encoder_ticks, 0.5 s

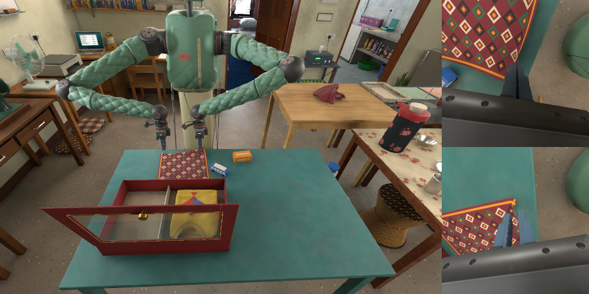R joints 63 51 -92 130 -129 82 -10, 552 -160 43, 17 0 -98, -98 -3 -17, 12. L joints 94 28 -127 127 57 -64 21, 545 48 42, 20 1 -98, -98 -2 -20, 2. Torso joints 728. Base. Camera 1502 96 813, -77 6 -63, 5 100 3
2761,2632,1000,3528,583,2979,1936,12,3114,2371,604,3498,2691,1317,2284,2,728,0,0,2048

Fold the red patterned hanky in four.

2774,2625,1006,3493,663,2980,1874,24,3114,2371,604,3498,2691,1316,2285,0,728,0,0,2048
